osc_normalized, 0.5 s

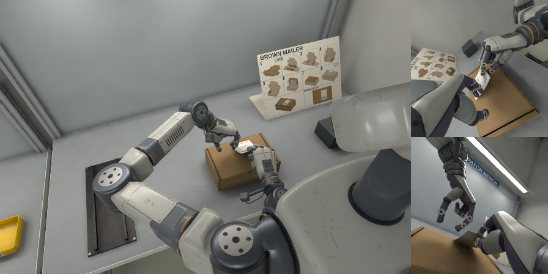R 469 -10 128, 86 -3 -51, 50 -17 85, 0, tips 16 43 123, 18 53 125, 6 45 63, -10 43 56, -22 42 51. L 517 64 130, 0 0 -100, 2 100 0, 37, tips 15 -21 125, 24 -73 125, 6 -72 125, -10 -41 66, -21 -39 60. Base. Camera -62 303 868, 65 -18 -74, -33 -94 -5

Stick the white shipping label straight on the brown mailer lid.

[-0.070, -0.001, -0.180, 0.000, 0.000, 0.000, 1.00, 0.000, 0.000, 0.000, 0.000, 0.000, 0.000, 0.000, 0.000, 0.000, 0.000, 0.000, 0.000, 0.000, 0.000, 0.000, 0.007, -0.426, -0.180, 0.004, 0.003, -0.002, 0.24, 0.000, 0.000, 0.000, 0.000, 0.000, 0.000, 0.000, 0.000, 0.000, 0.000, 0.000, 0.000, 0.000, 0.000, 0.000, 0.000, 0.000, 0.000]
